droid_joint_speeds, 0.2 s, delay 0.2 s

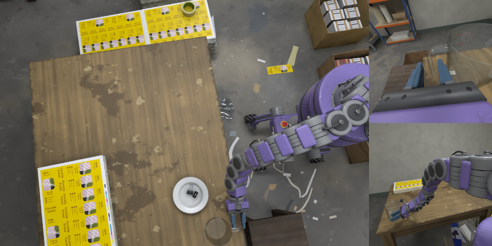R joints -33 30 10 16 93 21 25, 561 464 89, 3 92 -39, 100 -1 6, 36. Torso joints 176. Base. Camera 782 269 1561, -3 -21 -98, -99 13 0

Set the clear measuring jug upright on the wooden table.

[0.28, -0.13, 0.07, 0.12, -0.40, 0.00, -0.10, 0.62, 0.000, 0.000, 0.000, 0.00]
